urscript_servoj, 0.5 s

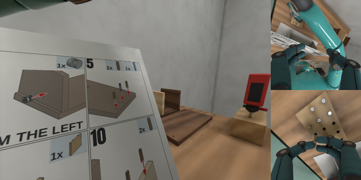R joints 132 -1 -113 43 -49 72 0, 507 181 64, 0 -1 -100, -48 -87 1, 1, tips 0 -10 129, 12 9 130, -12 7 130. L joints 138 86 -64 115 -51 86 4, 384 132 414, 20 -43 -88, 34 -81 47, 54, tips 0 36 145, 12 -35 147, -12 -35 147. Torso joints 406. Base. Camera 175 -52 214, 82 -56 -14, -57 -83 0
servoj([2.2972, -0.0127, -1.9697, 0.7492, -0.8598, 1.2495, -0.0015]) # right
rq_move(254) # right
set_thumb([0.000, -0.010, 0.129]) # right
set_index([0.012, 0.009, 0.130]) # right
set_middle([-0.012, 0.007, 0.130]) # right
servoj([2.4099, 1.5025, -1.1099, 2.0109, -0.8842, 1.4936, 0.0747]) # left
rq_move(146) # left
set_thumb([0.000, 0.036, 0.145]) # left
set_index([0.012, -0.035, 0.147]) # left
set_middle([-0.012, -0.035, 0.147]) # left
set_torso([0.406])
set_base([0.000, 0.000, 0.0000])

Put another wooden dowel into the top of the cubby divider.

servoj([2.3232, 0.0149, -1.9576, 0.7814, -0.8550, 1.2614, 0.0042]) # right
set_thumb([0.000, -0.010, 0.130]) # right
set_index([0.012, 0.008, 0.130]) # right
set_middle([-0.012, 0.009, 0.130]) # right
servoj([2.4104, 1.5019, -1.1098, 2.0111, -0.8843, 1.4937, 0.0756]) # left
set_thumb([0.000, 0.035, 0.145]) # left
